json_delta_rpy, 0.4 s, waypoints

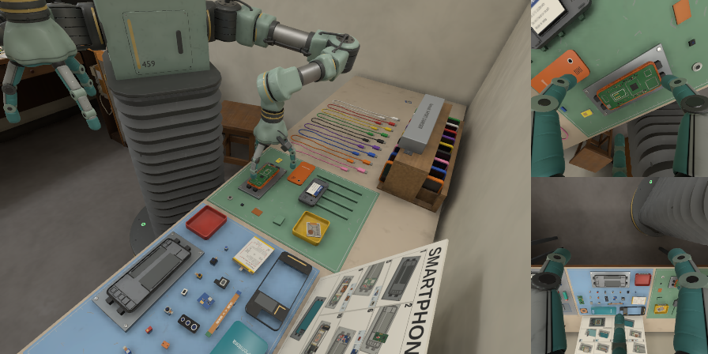R 390 -229 314, 0 0 -100, 0 100 0, 142, tips 0 -82 147, 71 41 147, -71 41 147. L 391 210 60, 0 0 -100, 48 -88 0, 131, tips 0 72 147, 64 -37 147, -64 -37 147. Base. Camera 981 -130 584, -66 38 -65, 45 89 6

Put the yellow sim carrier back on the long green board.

{"right": {"position": {"x": -0.1, "y": 0.0, "z": 0.0}}, "left": {"position": {"x": -8.8, "y": 12.0, "z": -0.5}, "rotation": {"roll": 0.0, "pitch": 0.1, "yaw": -8.5}, "grip": 0.72, "thumb": {"thumb_x": 0.0, "thumb_y": -9.7, "thumb_z": -0.3}, "index": {"index_x": -14.1, "index_y": 7.9, "index_z": -0.3}, "middle": {"middle_x": 15.8, "middle_y": 9.3, "middle_z": -0.3}}, "base": {"forward": 0.1, "left": -0.1, "turn_left": 0.0}}
